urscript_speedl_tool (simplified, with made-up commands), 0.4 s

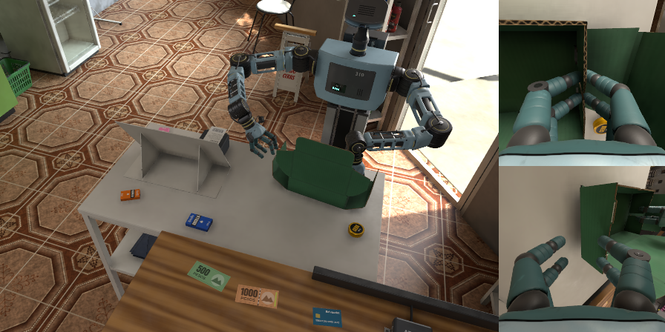R 100 1057 1218, 57 78 -26, 70 -63 -34, 44, tips 19 -30 131, 19 30 131, -19 31 131, -19 -30 131. L 436 1119 1079, 12 99 -6, 89 -14 -43, 0, tips 19 6 130, 19 -6 126, -19 -6 126, -19 8 127. Base. Camera 2022, 1 68 73, 100 -2 0

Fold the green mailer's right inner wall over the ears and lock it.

right: speedl(in_tool([-0.001, -0.017, 0.007, -0.11, 0.01, 0.00]), a=5)
right: rq_move(154)
right: set_thumb([0.000, 0.000, 0.000])
right: set_index([0.000, 0.000, 0.000])
right: set_middle([0.000, 0.000, 0.000])
right: set_ring([0.000, 0.000, 0.000])
left: speedl(in_tool([0.000, 0.000, 0.000, 0.00, 0.00, 0.00]), a=5)
left: rq_move(255)
left: set_thumb([0.000, 0.000, 0.000])
left: set_index([0.000, 0.000, 0.000])
left: set_middle([0.000, 0.000, 0.000])
left: set_ring([0.000, 0.000, 0.000])
set_base([0.000, 0.000, 0.000])
